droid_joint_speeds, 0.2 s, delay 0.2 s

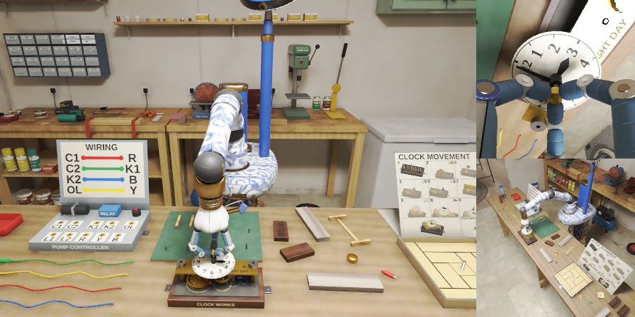R joints -3 53 -9 59 8 68 -4, 667 -19 113, 1 0 -100, 100 -2 1, 11, tips 0 -14 132, 12 6 132, -12 6 132. Torso joints 579. Base. Camera 1315 72 651, -93 -3 -38, -3 100 0

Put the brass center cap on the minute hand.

[0.00, 0.03, 0.00, 0.02, 0.00, -0.05, 0.00, 1.00, 0.000, 0.000, 0.000, -0.003, 0.006, 0.000, 0.003, -0.006, -0.006, 0.000, 0.000, 0.000, 0.00]
